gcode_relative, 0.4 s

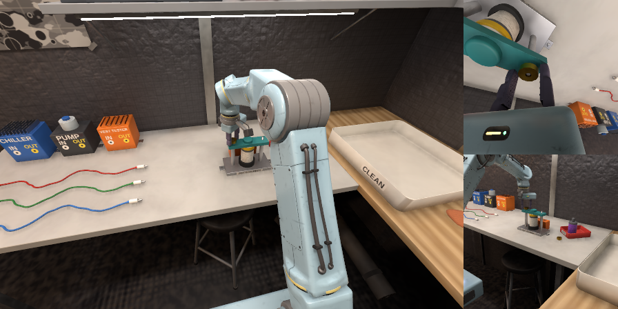R 619 43 985, 0 1 -100, -67 75 0, 38. Base. Head -12 40. Camera 24 166 1425, 75 -16 -64, -21 -98 0

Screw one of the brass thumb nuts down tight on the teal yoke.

G91 G1 X-5.3 Y-13.3 Z-0.2 A-0.4 B-0.1 C45.3 S37.9
